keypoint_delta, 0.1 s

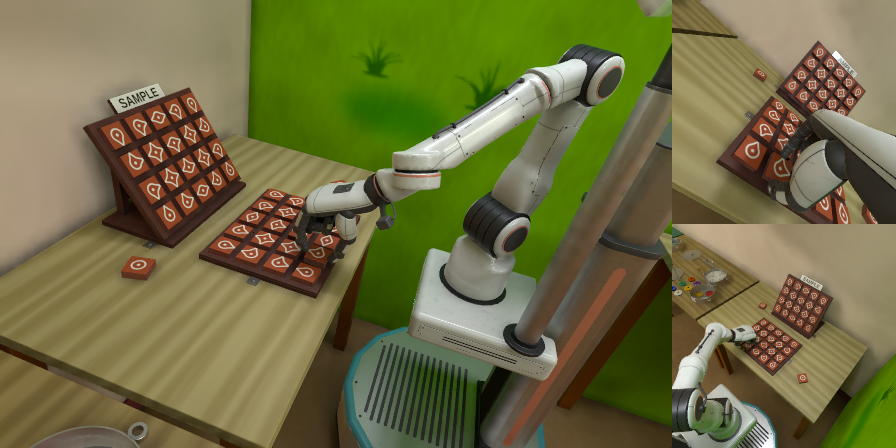R 41 559 742, -7 99 10, -94 -10 32, 26, tips 21 34 176, 22 98 178, 9 64 90, -14 60 80, -31 59 73. Base. Camera 602, 8 55 83, 99 -14 0

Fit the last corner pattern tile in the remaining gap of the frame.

R502502507483499493512503484t501511497i502488498m500500500r500500500l501500500 B500500500
